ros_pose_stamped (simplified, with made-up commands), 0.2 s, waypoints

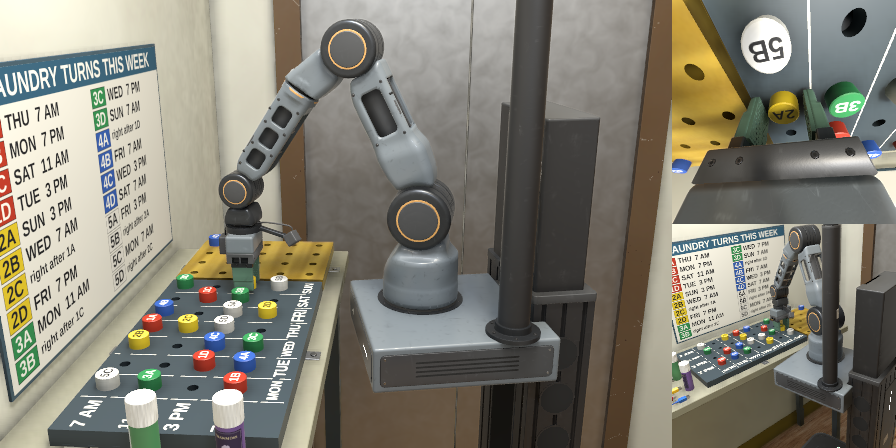R 385 -114 39, 0 0 -100, 19 98 0, 45. Base. Camera 328 1158 540, -9 -95 -29, -99 10 -2
pose: {position: {x: 0.3853, y: -0.1144, z: 0.0391}, orientation: {x: 0.094, y: 0.996, z: 0.001, w: 0.000}}
gripper: {position: 0.0450}
base: {forward: 0.0000, left: 0.0000, turn_left: 0.000}

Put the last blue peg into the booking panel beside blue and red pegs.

pose: {position: {x: 0.3860, y: -0.1152, z: 0.0551}, orientation: {x: 0.095, y: 0.996, z: 0.001, w: 0.001}}
gripper: {position: 0.0456}
